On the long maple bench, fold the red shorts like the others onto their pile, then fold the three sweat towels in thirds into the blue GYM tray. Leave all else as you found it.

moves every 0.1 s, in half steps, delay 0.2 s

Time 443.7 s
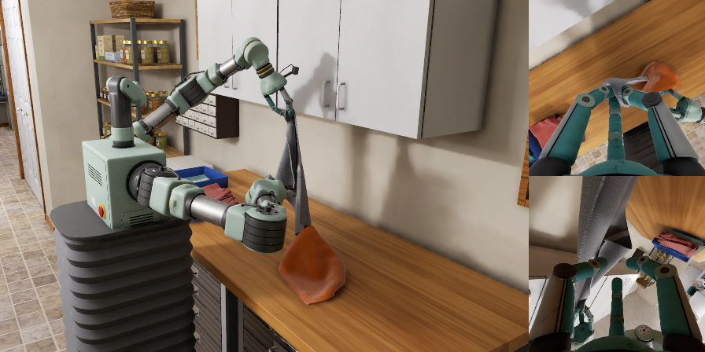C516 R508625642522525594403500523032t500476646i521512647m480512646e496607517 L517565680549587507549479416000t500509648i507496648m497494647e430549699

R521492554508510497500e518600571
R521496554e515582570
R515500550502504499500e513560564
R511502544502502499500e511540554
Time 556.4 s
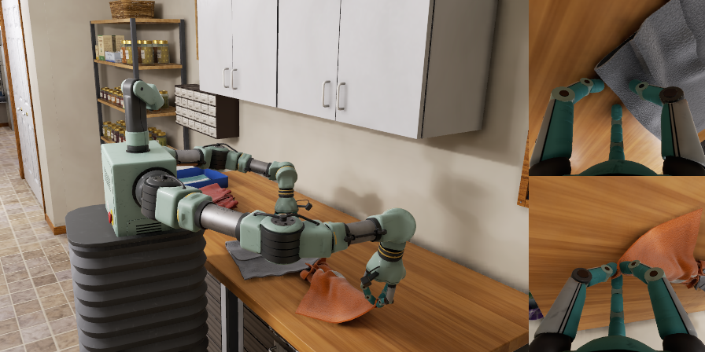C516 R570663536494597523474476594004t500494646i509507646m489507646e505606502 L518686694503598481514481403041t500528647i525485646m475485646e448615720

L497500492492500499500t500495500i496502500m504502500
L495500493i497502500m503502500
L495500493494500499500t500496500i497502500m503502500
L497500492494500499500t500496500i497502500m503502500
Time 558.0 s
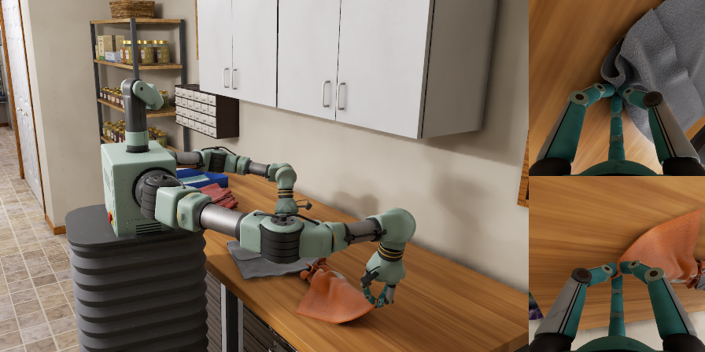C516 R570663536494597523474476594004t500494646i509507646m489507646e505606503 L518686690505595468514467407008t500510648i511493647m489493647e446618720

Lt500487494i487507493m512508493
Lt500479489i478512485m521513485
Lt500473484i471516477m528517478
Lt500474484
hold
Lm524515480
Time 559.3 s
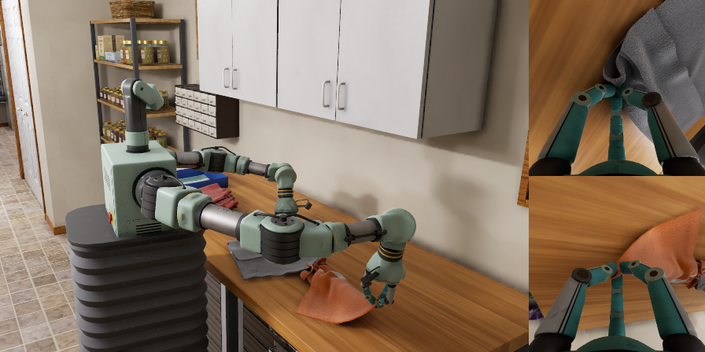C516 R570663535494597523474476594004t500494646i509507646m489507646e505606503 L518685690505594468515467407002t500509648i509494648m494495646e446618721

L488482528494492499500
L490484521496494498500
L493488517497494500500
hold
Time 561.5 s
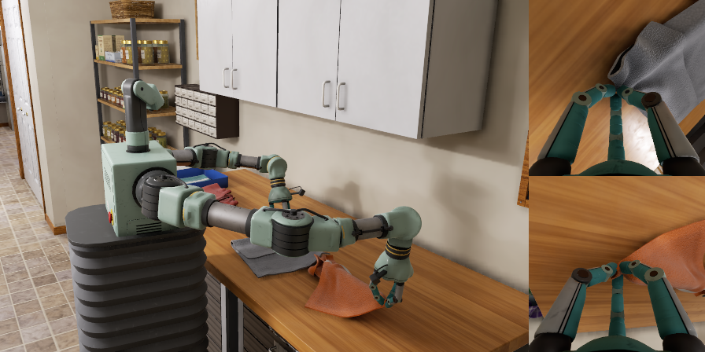C516 R577666540495599516474483595004t500494646i509507646m490507646e511607513 L515680709514592463533460414002t500509648i509495648m494495646e436617729

R516502509493500497500 L491494536500488500500
R512502506 L493494532500490500500
R508500501496500498500 L492496527
R505500497 L494496519500496500500
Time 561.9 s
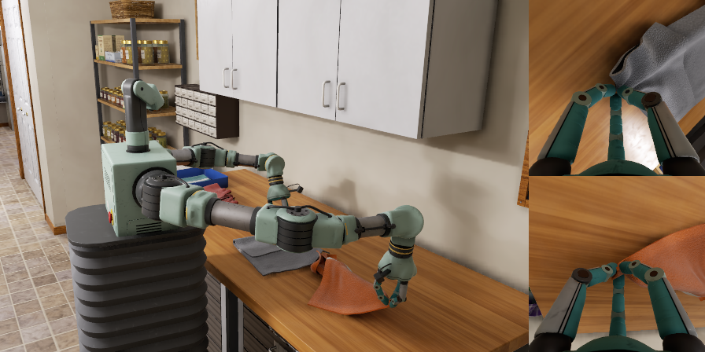C516 R581668543496599512473487595004t500494646i509507646m491509646e514607519 L515679715518591463539459418002t500509648i510495648m495495646e434616730

R500498493496502498500
hold
Lm521514482
Lm516511486
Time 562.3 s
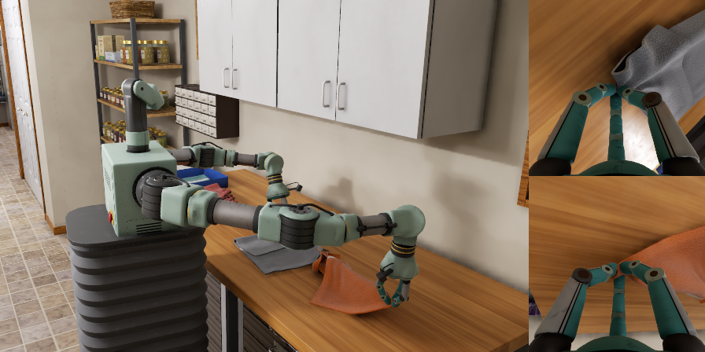C516 R582669545497599511473489596004t500494646i509507646m492509646e515607522 L515679718519591463541458419001t500510648i511496648m496496645e433616730

hold
R497496502 L498498497
L499498496m515513486
L498498494
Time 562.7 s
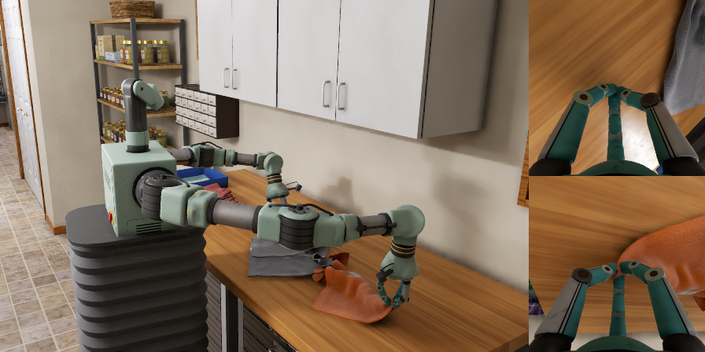C516 R583669543497599510474490596004t500494646i510507646m491509646e515607521 L514679719519591463542459419000t500506647i510498647m502497642e433616731

hold
Li472512478
Lt500484490i479508485m508510492
Lt500491495i487504492m500506498
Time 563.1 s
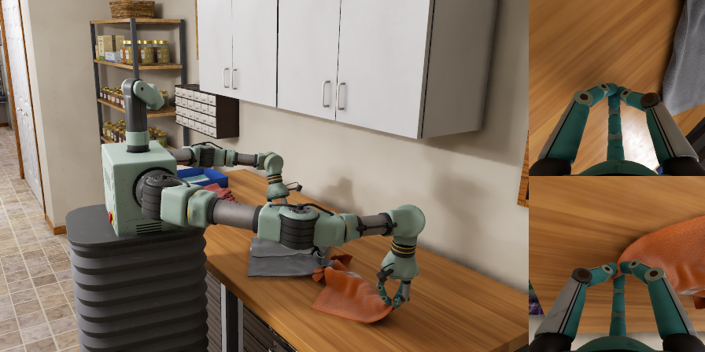C516 R583669544497599510474490596004t500494646i510507646m491509646e515607521 L515679718519591463542459419000t500506647i510499647m502496642e433616730

Lt500497498i495499497m492501502
Lt500498498i496500497
L499494496502502499500t500500499i498499498m491500503
L506488488503504500500t500511500i508494500m484495504
L514480478503508500500t500521500i518489501m476490504
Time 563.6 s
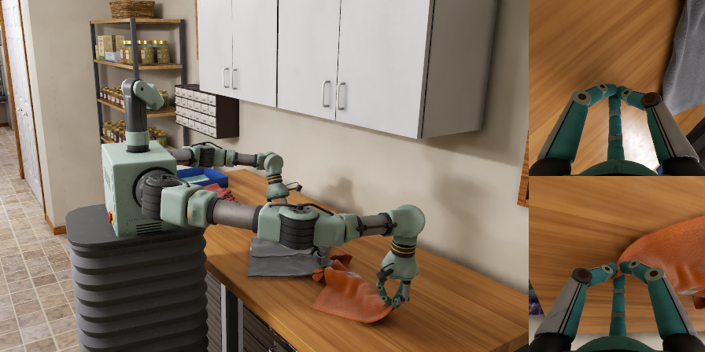C516 R583669544497599510474490596004t500494646i509507646m491509646e515607521 L514679718519591464542459419000t500507647i510497647m498495642e433616730

L522474468506512501500t500526500i521487501m476488502
L527472462506516501500i515490501m484491501
L529474458507518503500
L529476458507518503500t500503500i502498500
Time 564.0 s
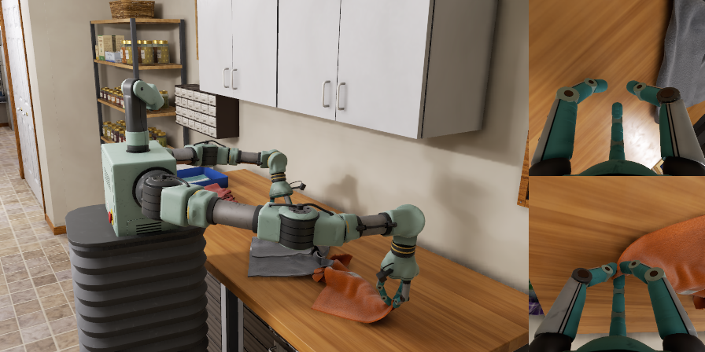C516 R583668544497599510474490596004t500494646i509507646m491509646e515607521 L518676714516592465537461416041t500529647i526487647m475486646e437614729

L527480459507516503500
L527484459506516501500t500499500m501500500
L526488460506516501500m501500500
L526492460508518501500i499500500
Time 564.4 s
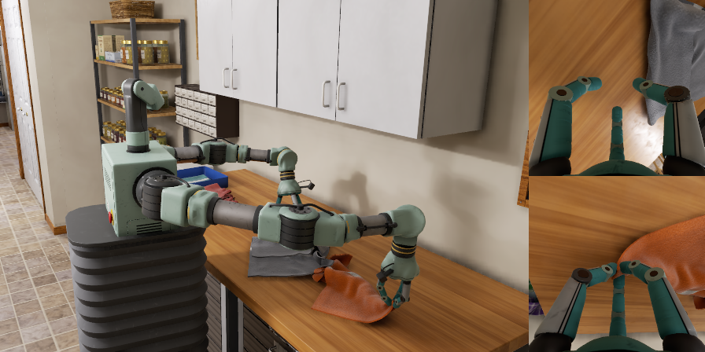C516 R583669544497599510474490596004t500494646i509507646m491509646e515607521 L523673707511594467529465411052t500535647i530484647m470483646e446610722

L525494458508518501500
L527498455510518500500
L527502452510518500500
L529504448512520499500
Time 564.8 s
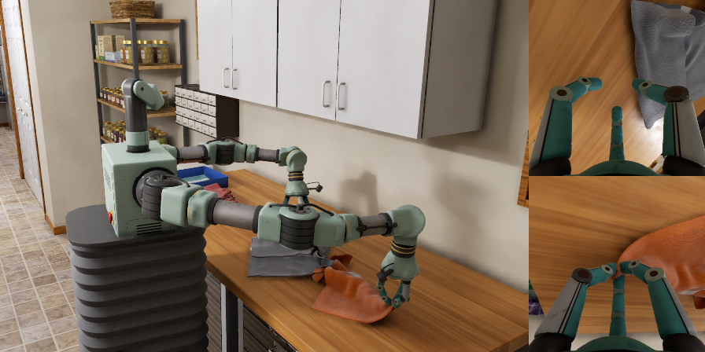C516 R583669544497599510474490596004t500494646i509507646m491509646e515607521 L530671699506595471518470406051t500534647i529484647m471483646e454608714

L528508449513520501500
L527512452513520501500
L524516457513518501500
L516518464512518499500
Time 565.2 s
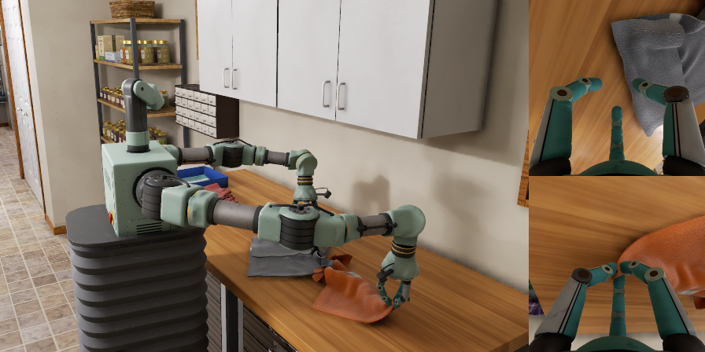C516 R583669544497599510474490596004t500494646i510507646m491509646e515607521 L535673691503597477507476403051t500534647i529484647m471483646e463607703

L509520474512516499500
L501526484512514499500
L496536491512508499500
L492542496509502499500
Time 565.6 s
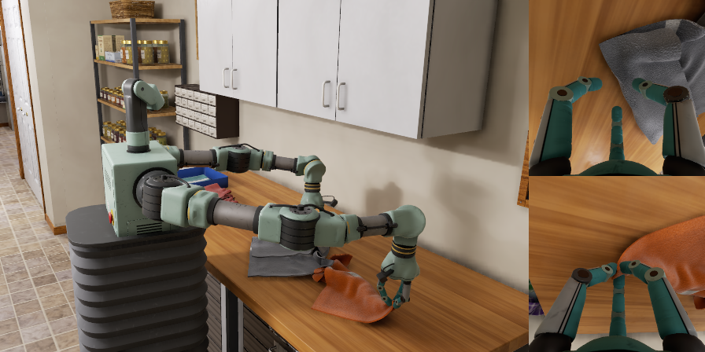C516 R583669543497599510474490596004t500494646i509507646m491509646e515607521 L541677684499599485494485401051t500534647i529484647m471483646e469608691

L491538497506500498500
L492526499
hold
L490502500502500499500
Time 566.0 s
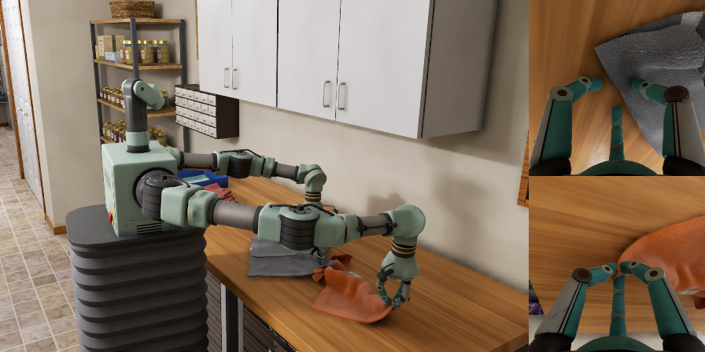C516 R583669544497599510474490596004t500494646i509507646m491509646e515607521 L541684683499600490492490401051t500534647i529484647m471483646e471612687

L490498500
hold
hold
L492498499498500501500t500495500i495503499m504502500
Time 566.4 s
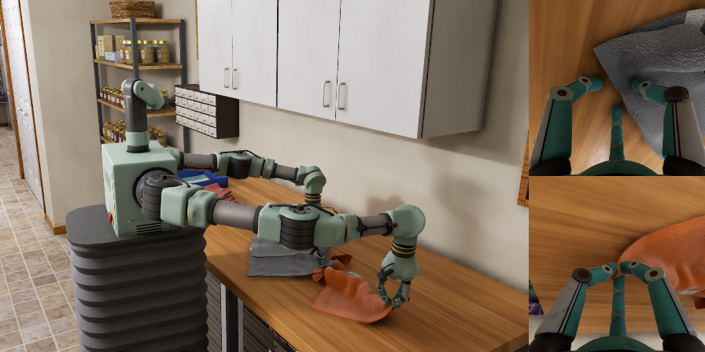C516 R583669544497599510474490596004t500494646i509507646m491509646e515607521 L541686683500600491492491401050t500533647i529484647m471483646e470613687

L491498494
L490498492497500500500t500495500i495503500
L490498492497500500500t500495500i496502500m504502500
L490498492496500501500t500495500i496502500m504502500
L491500491496500501500t500495500i495502500
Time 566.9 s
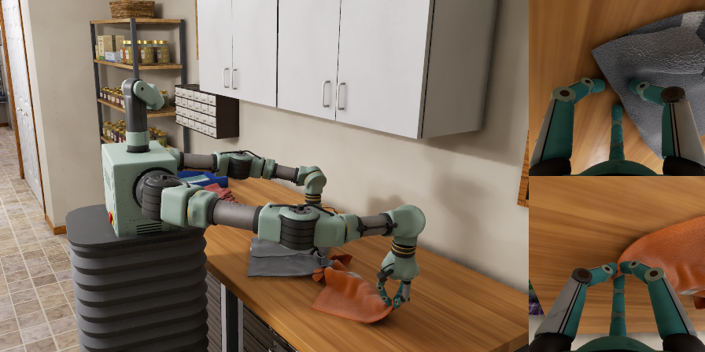C516 R583669543497599510474490596004t500494646i509507646m491509646e515607521 L541686682499600490492490401042t500529647i525486646m474485646e471613687

L491500491496498501500t500495500i496502500m504502500
L489498491t500495500i496502500m504502500
L489498491496500501500t500496500i496502500m503502500
L490498492t500496500i496502500m503503500
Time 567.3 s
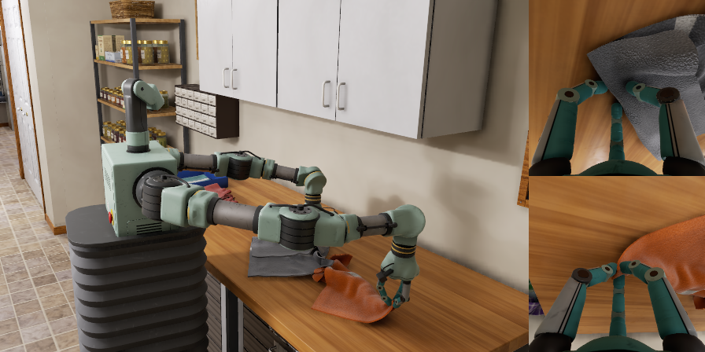C516 R583669544497599510474490596004t500494646i509507646m491509646e515607521 L540686680499599487492487401032t500523646i520488647m478487646e471614686

L491500491496500501500t500496500i496503500m504503500
L490500490496500501500t500496500i496503500
L490500490t500496500i496503500m504502500
L489500491497500500500t500496500i496503500m504502500
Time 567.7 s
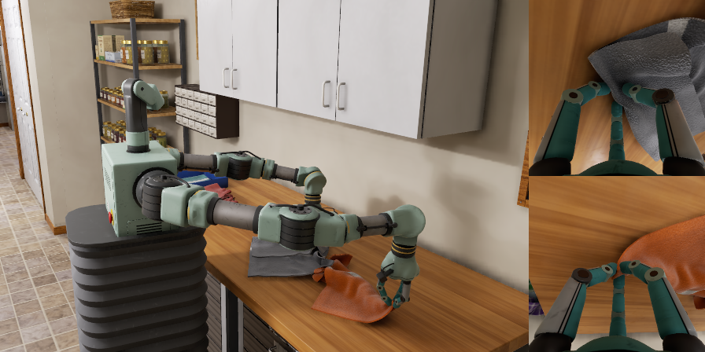C516 R583669544497599510474490596004t500494646i509507646m491509646e515607521 L540686679499599485492485401022t500517646i516491647m482489646e471614687

L490500490496500501500i496503500m504503500
L490500492496500501500t500496501i495503500m504503500
L490502492t500496500i495504499m504503500
Lt500495499i494504499m505504499
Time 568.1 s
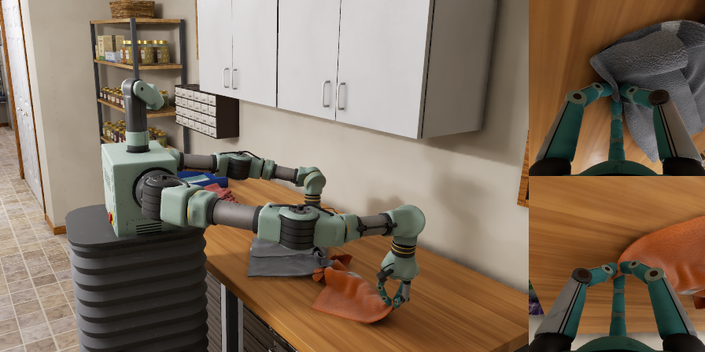C516 R583669544497599510474490596004t500494646i509507646m491509646e515607521 L540686677498598483493482402015t500514646i513492647m485491647e470614687

L491502494t500498499i493504499m506505499
Lt500497499i497502498m502503499
Lt500489495i487508492m512509493
Lt500480490i478513484m522514485
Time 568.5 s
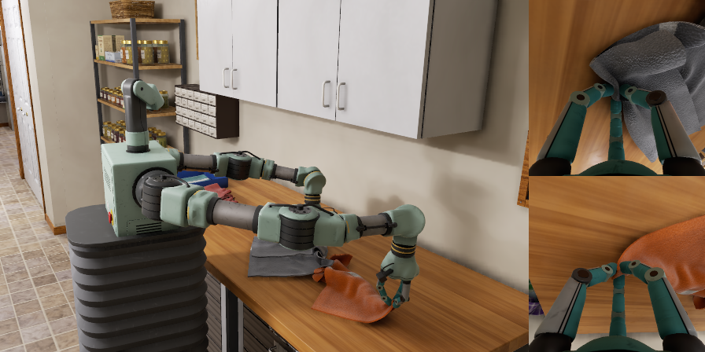C516 R583669544497599510474490596004t500494646i509507646m491509646e515607521 L540686677498598482493482402012t500513648i511493648m487490648e470614687

Lt500475485i473516478m528518479
Lt500477486
Li474516479
hold
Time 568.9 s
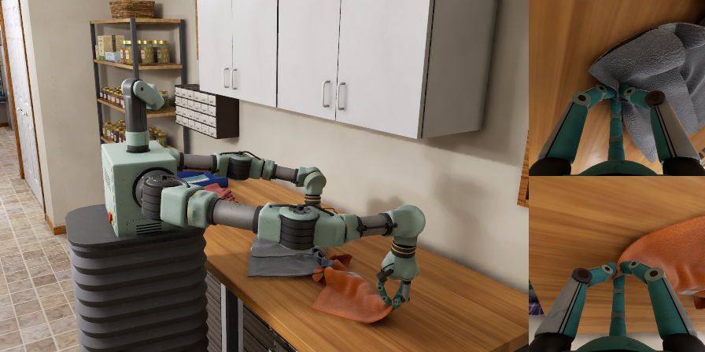C516 R583669544497599510474490596004t500494646i509507646m491509646e515607521 L540686676498598481493481402007t500511647i508495647m488491647e471614687

hold
L490496502496498501500
L486490508492494499500
L481482515487490499500
R494496502 L478476520483486500500
L476476524483484500500
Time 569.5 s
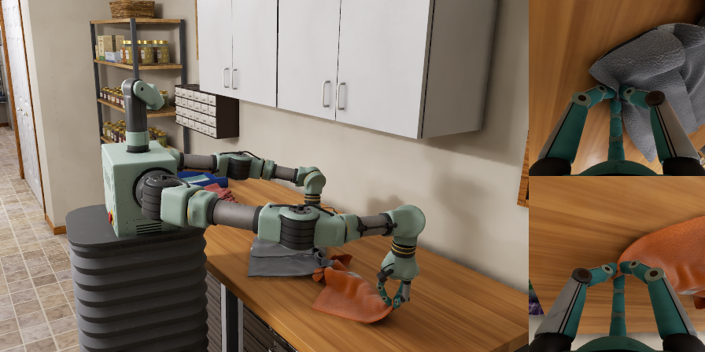C516 R583669543497599510474490596004t500494646i509507646m491509646e515607521 L539685677498598479494479402006t500510646i508495646m489491647e470614688

L472480527484482499500
L472484529489480498500
L471484532489478498500
L470486538491476497500
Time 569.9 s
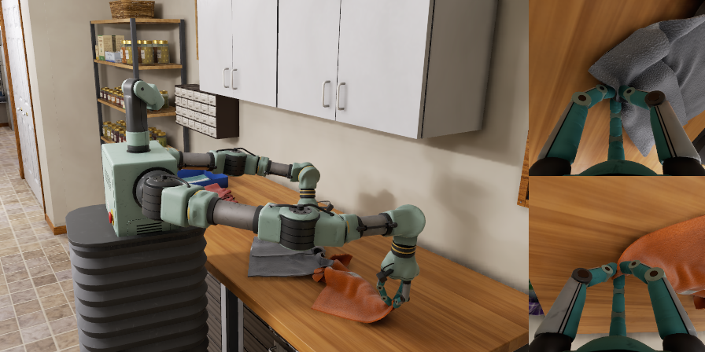C516 R583669544497599510474490596004t500494646i509507646m491509646e515607521 L537682680501595470502470405006t500510646i508495646m489491646e464614699

L466488543492476499500
L464490547492476499500
L464490550492476499500e454516546
L463492552492476499500m525518481
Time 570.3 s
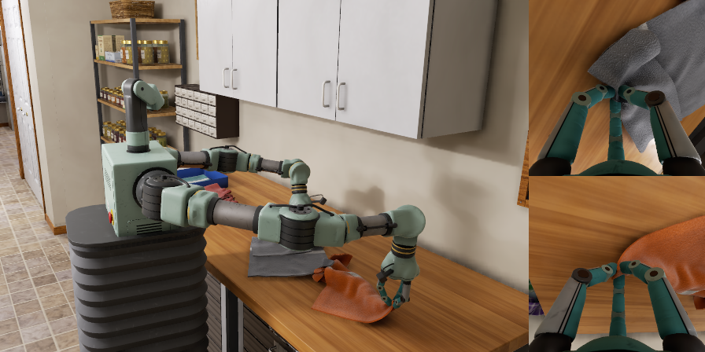C516 R583669543497599510474490596004t500494646i509507646m491509646e515607521 L531680687508593464517463409006t500510646i508495646m490491646e456615711

L463494555492478499500
L468496549492482499500
L475496537494486499500
L482498520497492500500
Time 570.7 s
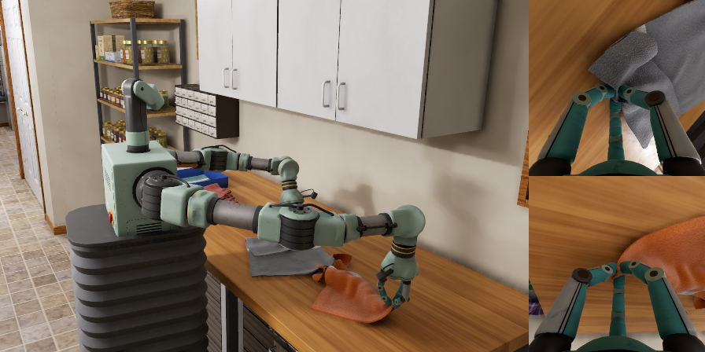C516 R583669544497599510474490596004t500494646i509507646m491509646e515607521 L526679696514591461529459413006t500510646i508495646m490491646e446617721

hold
hold
hold
hold
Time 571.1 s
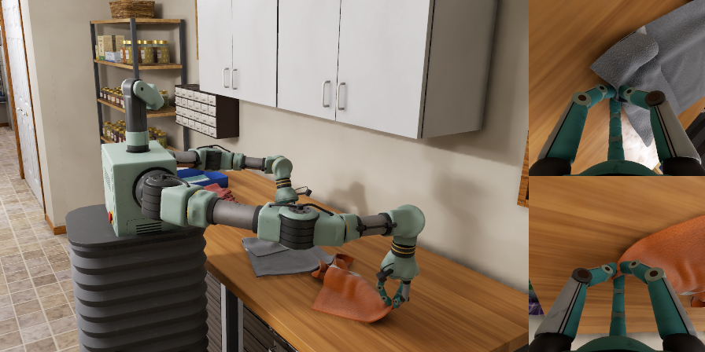C516 R583669544497599510474490596004t500494646i509507646m491509646e515607521 L522679702518590460536456418006t500510647i508495646m490491646e441618725

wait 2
L497496502
L495496503
L495496503
hold
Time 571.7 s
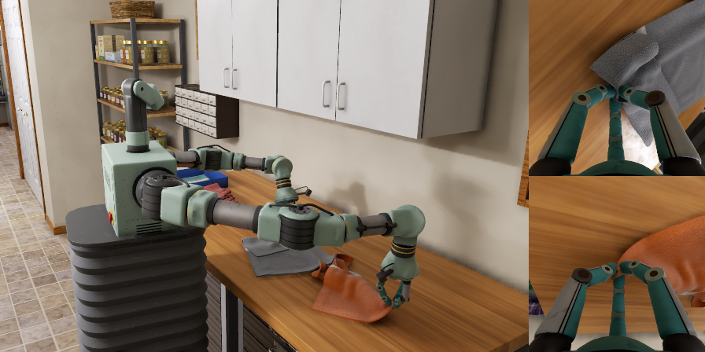C516 R583669544497599510474490596004t500494646i509507646m491509646e515607521 L522678702517590460535456417006t500510647i508495646m490491646e441618725

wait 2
L493496505500498500500
L491496509
L491496511499498498500
L489496512
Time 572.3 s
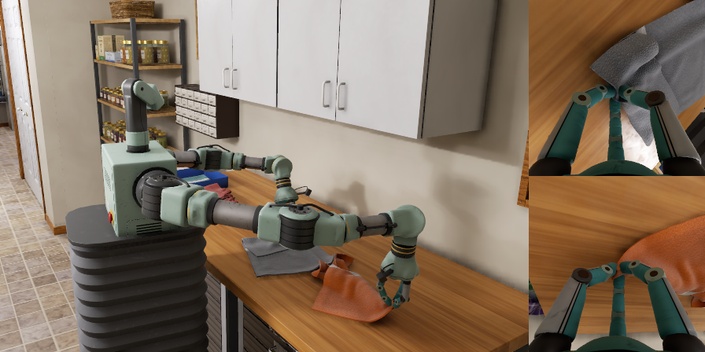C516 R583669544497599510474490596004t500494646i509507646m491509646e515607521 L522678702517590460536456418006t500510647i508495646m490491646e441618725

L489498512
L491498511
L491498511
L491496511497498500500
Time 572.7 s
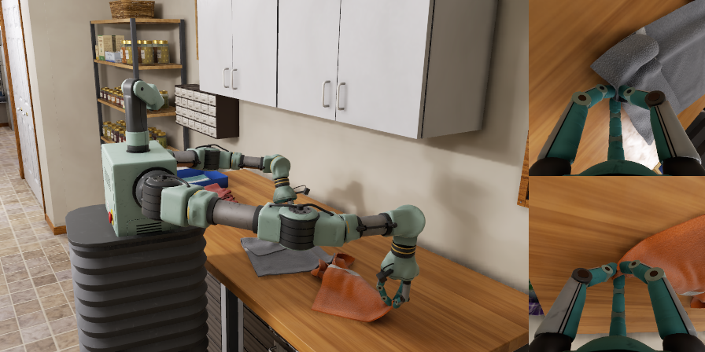C516 R583669544497599510474490596004t500494646i509507646m491509646e515607521 L521678705518590460536456418006t500510647i508495646m490491646e439618726

L489496512
L489496512
L489498512
L491498511500498500500
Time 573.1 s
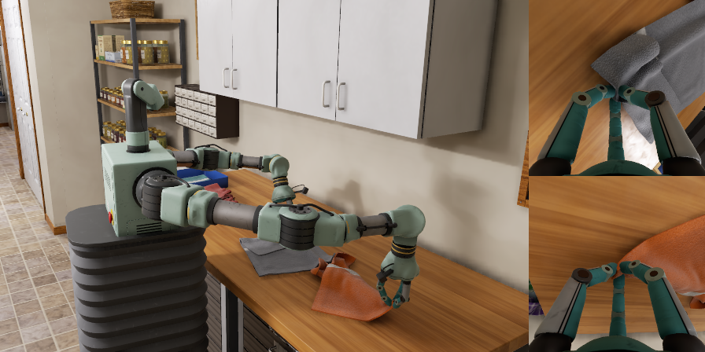C516 R583669544497599510474490596004t500494646i509507646m491509646e515607521 L520678707519589459537455419006t500510647i508495646m490491646e438618727

L489496512
L489496512
L489496512499498498500
L491496511
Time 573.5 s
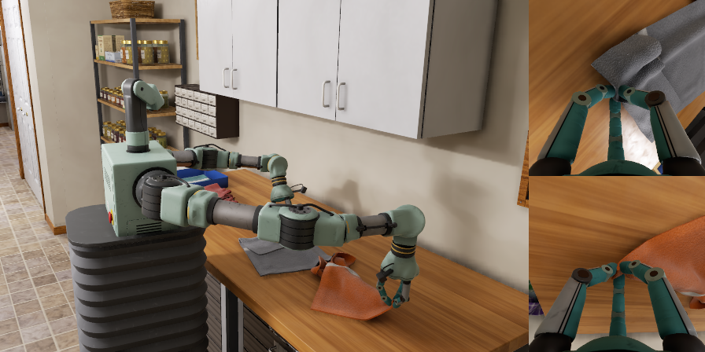C516 R583669544497599510474490596004t500494646i509507646m491509646e515607521 L519678709519589459537454419006t500510647i508495646m490491646e436618728

L489498512
L489498512
L489498512
L491496511
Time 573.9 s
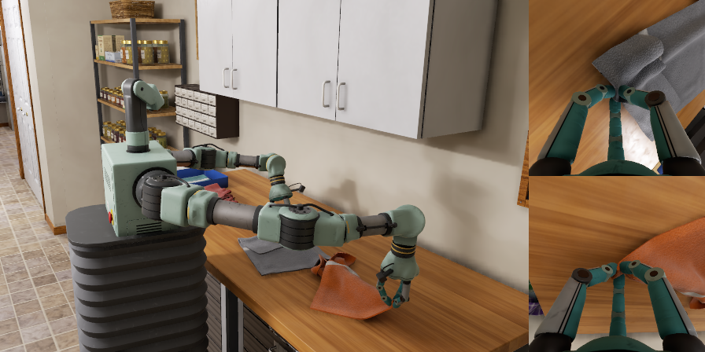C516 R583669544497599510474490596004t500494646i509507646m492509646e515607521 L517678711520589458538454420006t500510647i508495646m490491646e435618729

L489496512499498498500
L489496512
L488498514
L489498512
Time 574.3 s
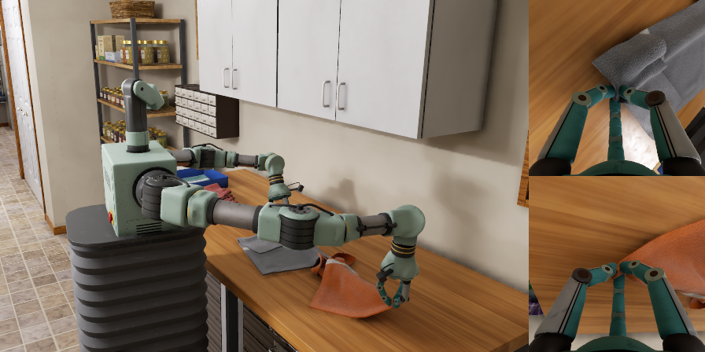C516 R583669544497599510474490596004t500494646i509507646m492509646e515607521 L516678713520588458538453420006t500510647i508495646m490491646e434618730

R496496501 L496498498
hold
hold
hold
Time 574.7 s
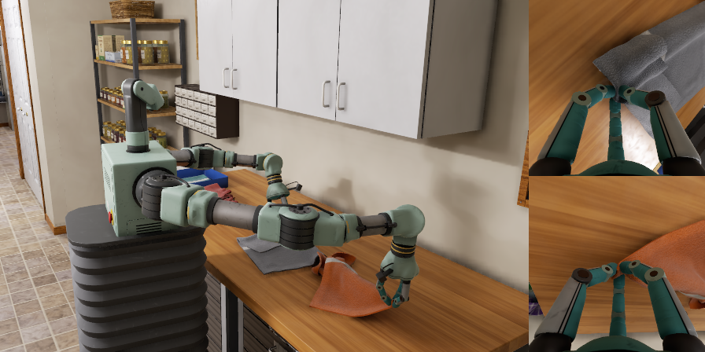C516 R583669544497599510474489596004t500494646i509507646m492509646e515607521 L515678715521588458538453420006t500510647i508495646m490491646e432618731

hold
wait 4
R495500506502498499500 L497498502500498500500
R493502515503498498500 L495498503
R494508526504496495500 L491498504501496502500
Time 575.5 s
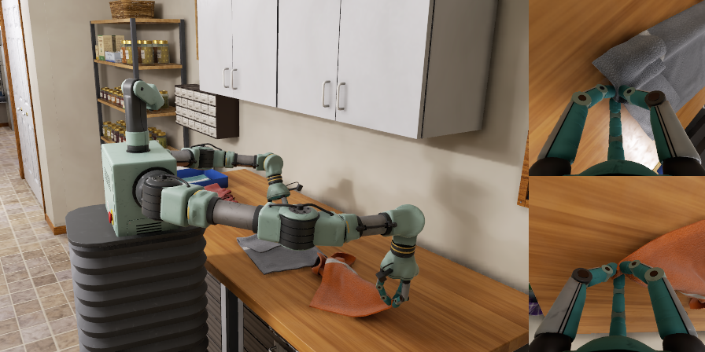C516 R583669544497599510474490596004t500494646i509507646m492509646e515607521 L516678714521588458538453420006t500510647i508495646m490491646e433618730

R494510533505496494500 L488498504
R494514541505494494500 L488498504504496502500
R497514541507494495500 L487500506
R500516542507494495500 L487500506504496502500
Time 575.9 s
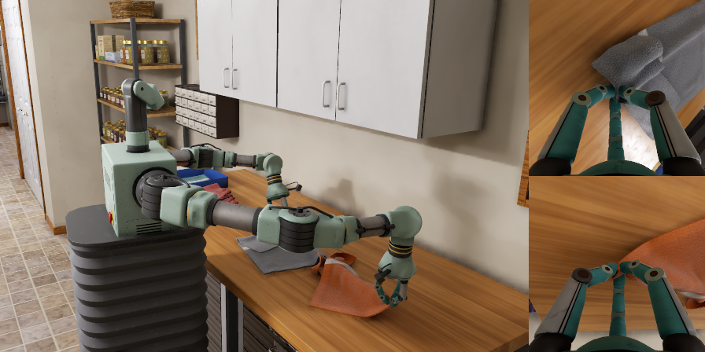C516 R582670548499599512472488595004t500494646i509507646m491509646e514609521 L515678714521588458540453421006t500510646i508495646m490491646e432618731

R500516542508494494500 L487502506501496502500
R501516540508492494500 L487500506501496502500
R504516537508492494500 L486500508501496502500
R505516535507492493500 L483502507503496500500
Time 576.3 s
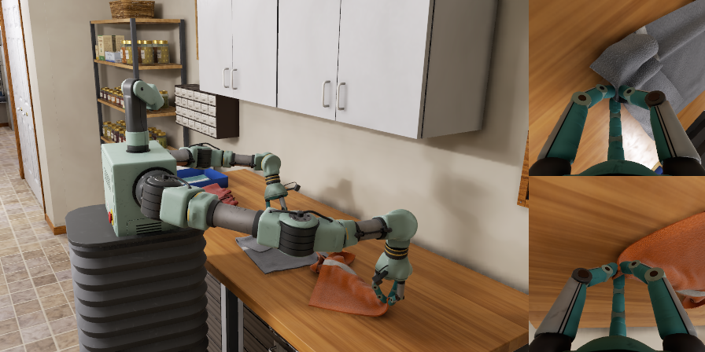C516 R583673555501599516468485593004t500494646i509507646m491509646e515612522 L513678715521590461542456421006t500510646i508495646m490491646e430618732

R508516536509492491500 L483504507503496500500
R511516536509492491500 L482504510503496500500
R514518534510492493500 L484504511501496502500
R516518533510492493500 L482506510501496502500
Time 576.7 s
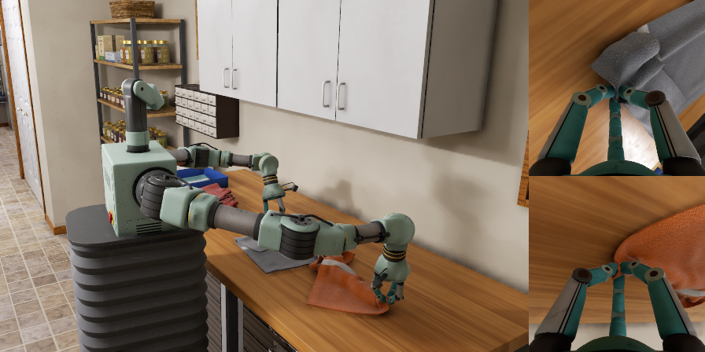C516 R584678564505597522461481590004t500494646i509507646m491509646e515615525 L511680717521590463545457422006t500510646i508495646m490491646e427618733

R516518533508492494500 L482506510501496502500
R514516527505494494500 L484504509503498500500
R511510519505496494500 L486502508503498500500
R504504509
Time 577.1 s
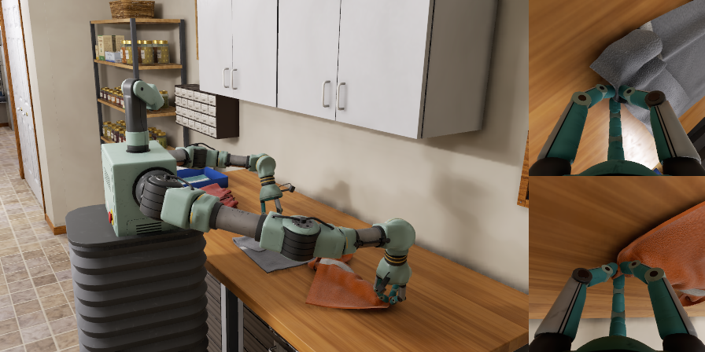C516 R588682570507596528456478587004t500494646i509507646m491509646e516618531 L508681719521591464547458422006t500510646i508495646m490491646e425618735

hold
hold
hold
hold
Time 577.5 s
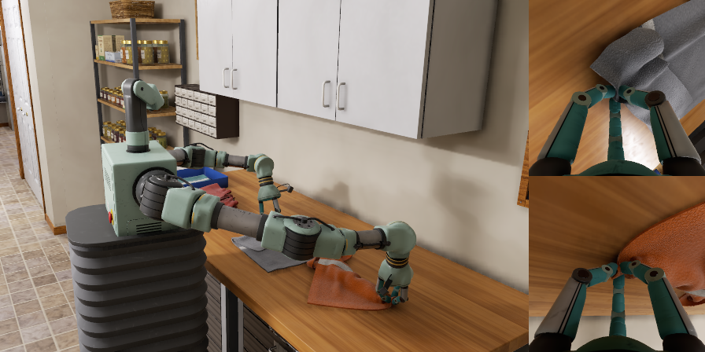C516 R590683573509595530454477586004t500494646i509507646m491509646e517619534 L507682720521591465548459422006t500510646i508495646m490491646e423618735

hold
R493496497 L499498498
hold
hold
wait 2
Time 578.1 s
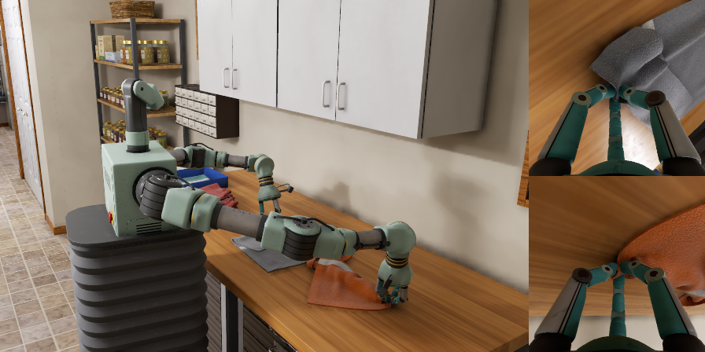C516 R590683573509595530454477586004t500494646i509507646m491509646e517619534 L507682720521591465548459422006t500510646i508495646m490491646e424618735

Rt500519488i475484481m522484483
Rt500503495i489492491m508491492
Rt500478501i515507500m484506500
Rt500460501i531517500m468515501
Rt500460501i535520501m465519502
Rt500474500i525514501m475514501
Rt500491499i511506499m490506499
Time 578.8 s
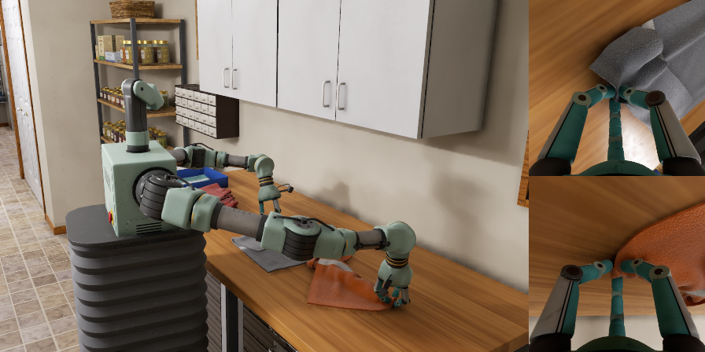C516 R590683573509595530454477586015t500484646i513507645m487508644e517619534 L507682720521591465548459422006t500510646i508495646m490491646e424618735

Ri503501500m498501500
hold
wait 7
R495482496497500500500
R497464495494500499500
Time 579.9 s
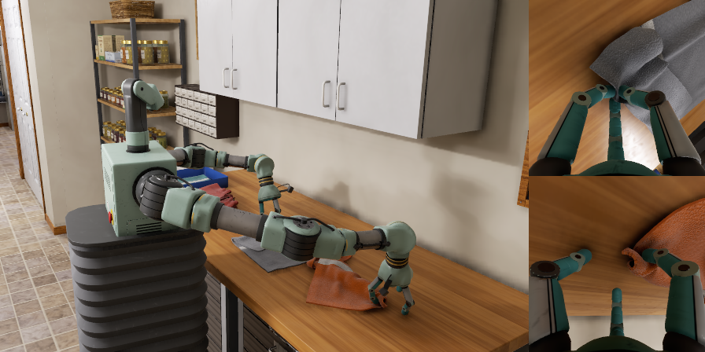C516 R590683572509595530454477586081t500451646i542524647m458524647e517619534 L507682720521591465548459422006t500510646i508495646m490491646e424618735

R494444495489502498500
R492430496486502498500
R484426499486500498500
R480426502489498498500
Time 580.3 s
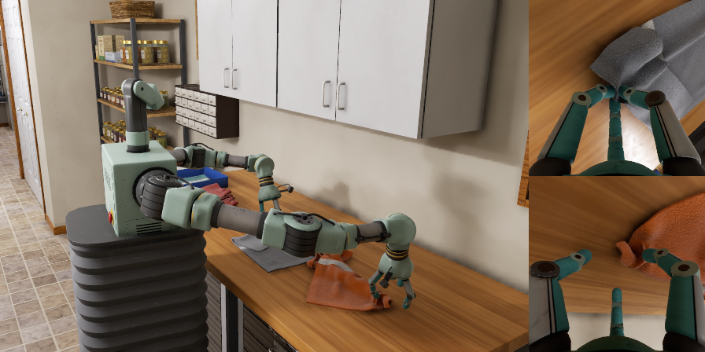C516 R590678572509596527454480587081t500451646i542524647m458524647e517616532 L507682720521591465548459422006t500510646i508495646m490491646e424618735

R469432507490498500500
R462434512490498500500
R453436516487496499500
R445436519487496499500
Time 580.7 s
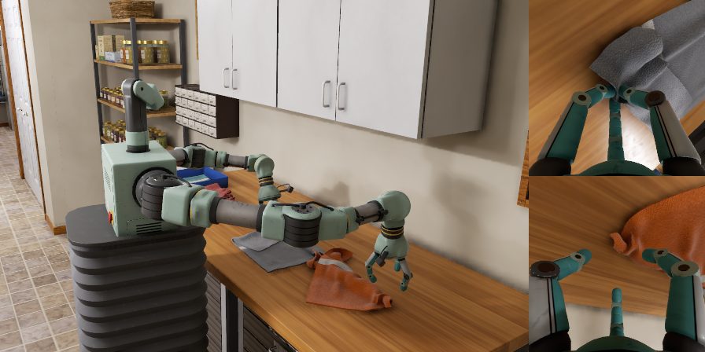C516 R587665572511598519453488588081t500451646i543524647m458524647e517608528 L507682720521591465548459422006t500510646i508495646m490491646e424618735

R436440523490496500500
R431446526490498500500
R437456525491498501500
R450468520493498500500
